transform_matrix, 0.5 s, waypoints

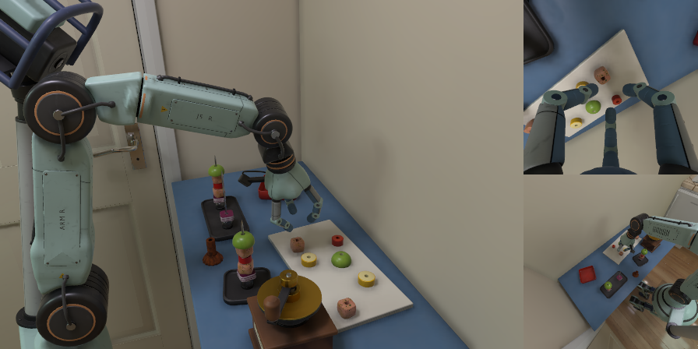R 440 -64 100, 28 8 -96, 92 25 29, 41, tips 0 -29 147, 24 15 146, -24 14 147. Base. Camera -15 -738 605, 43 79 -44, 86 -51 -5
matrix: -0.262 0.924 0.280 0.440 0.965 0.250 0.076 -0.064 0.001 0.290 -0.957 0.100; gripper: 0.041; thumb: 0.000 -0.029 0.147; index: 0.024 0.015 0.146; middle: -0.024 0.014 0.147
base: 0.000 0.000 0.000

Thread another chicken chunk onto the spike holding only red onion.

matrix: -0.216 0.933 0.287 0.437 0.976 0.207 0.062 -0.063 -0.001 0.294 -0.956 0.036; index: 0.025 0.015 0.146
